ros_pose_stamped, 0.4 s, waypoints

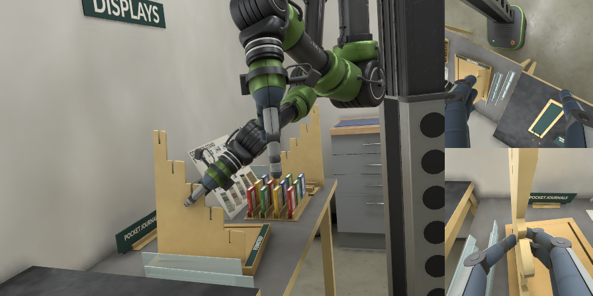R 505 117 205, 74 -27 -62, -27 -96 11, 3, tips 0 -10 145, 12 10 146, -12 10 146. L 281 463 385, 0 -26 -97, -1 97 -26, 126, tips 0 75 145, 12 -74 147, -12 -74 147. Base. Camera 295 1140 504, 10 -98 -16, -99 -9 -11
right_pose: {position: {x: 0.5045, y: 0.1173, z: 0.2050}, orientation: {x: 0.894, y: -0.100, z: 0.423, w: 0.106}}
right_gripper: {position: 0.0026}
right_thumb: {thumb_x: 0.0000, thumb_y: -0.0098, thumb_z: 0.1446}
right_index: {index_x: 0.0115, index_y: 0.0101, index_z: 0.1461}
right_middle: {middle_x: -0.0115, middle_y: 0.0096, middle_z: 0.1458}
left_pose: {position: {x: 0.2815, y: 0.4630, z: 0.3852}, orientation: {x: -0.003, y: 0.991, z: -0.132, w: 0.001}}
left_gripper: {position: 0.1261}
left_thumb: {thumb_x: 0.0000, thumb_y: 0.0752, thumb_z: 0.1454}
left_index: {index_x: 0.0115, index_y: -0.0741, index_z: 0.1465}
left_middle: {middle_x: -0.0115, middle_y: -0.0741, middle_z: 0.1465}
base: {forward: 0.0000, left: 0.0000, turn_left: 0.000}

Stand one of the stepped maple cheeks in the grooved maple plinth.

right_pose: {position: {x: 0.5087, y: 0.1157, z: 0.2010}, orientation: {x: 0.900, y: -0.099, z: 0.411, w: 0.107}}
right_gripper: {position: 0.0000}
right_thumb: {thumb_x: 0.0000, thumb_y: 0.0129, thumb_z: 0.1330}
right_index: {index_x: 0.0115, index_y: -0.0139, index_z: 0.1321}
right_middle: {middle_x: -0.0115, middle_y: -0.0128, middle_z: 0.1333}
left_pose: {position: {x: 0.2817, y: 0.4624, z: 0.3855}, orientation: {x: -0.003, y: 0.991, z: -0.130, w: 0.003}}
base: {forward: 0.0002, left: 0.0000, turn_left: 0.000}
